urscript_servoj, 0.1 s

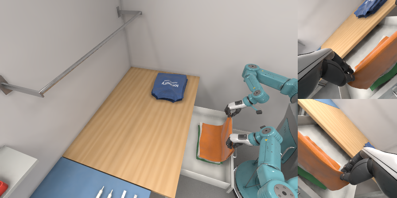R joints 100 42 -85 142 49 -97 92, 445 -119 883, 5 0 -100, 100 7 5, 0, tips 15 36 125, 21 50 126, 5 50 125. L joints 108 41 -94 144 51 -93 99, 438 118 884, 5 -1 -100, -100 5 -5, 0, tips 16 -35 124, 21 -51 126, 4 -48 126. Torso joints 178. Base. Camera 686 691 1730, 28 -66 -69, -94 -34 -6
servoj([1.7374, 0.7285, -1.4922, 2.4816, 0.8478, -1.6912, 1.6126]) # right
rq_move(255) # right
set_thumb([0.015, 0.036, 0.125]) # right
set_index([0.021, 0.050, 0.126]) # right
set_middle([0.005, 0.050, 0.125]) # right
servoj([1.8927, 0.7182, -1.6422, 2.5060, 0.8925, -1.6293, 1.7359]) # left
rq_move(255) # left
set_thumb([0.016, -0.035, 0.124]) # left
set_index([0.021, -0.051, 0.126]) # left
set_middle([0.004, -0.048, 0.126]) # left
set_torso([0.178])
set_base([0.000, 0.000, 0.0000])

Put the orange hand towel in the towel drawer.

servoj([1.7183, 0.7305, -1.5092, 2.4775, 0.8164, -1.6808, 1.6126]) # right
set_thumb([0.020, 0.075, 0.104]) # right
set_index([0.018, 0.023, 0.111]) # right
set_middle([0.005, 0.037, 0.118]) # right
servoj([1.8709, 0.7160, -1.6594, 2.5007, 0.8580, -1.6236, 1.7385]) # left
set_thumb([0.021, -0.074, 0.105]) # left
set_index([0.018, -0.024, 0.111]) # left
set_middle([0.005, -0.034, 0.117]) # left
